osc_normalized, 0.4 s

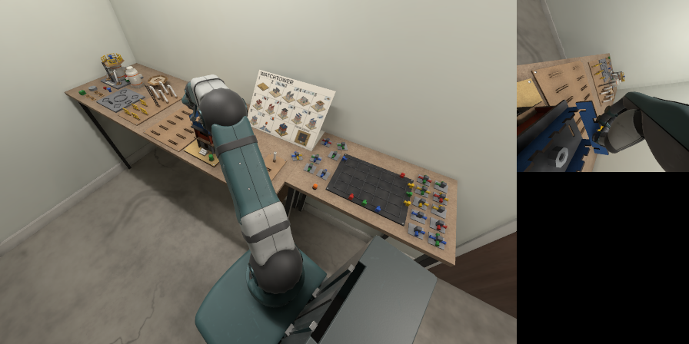R 771 -270 199, 20 -52 -83, 96 25 7, 0, tips 15 39 123, 24 53 125, 6 53 125. Base. Head -45 50. Camera -5 118 732, 45 -45 -77, -71 -71 0

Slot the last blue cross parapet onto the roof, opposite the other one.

[-0.017, -0.007, -0.018, -0.053, 0.053, 0.060, 1.00, 0.000, 0.000, 0.000, 0.000, 0.000, 0.000, 0.000, 0.000, 0.000, 0.000, 0.000, 0.000, 0.000, 0.000]
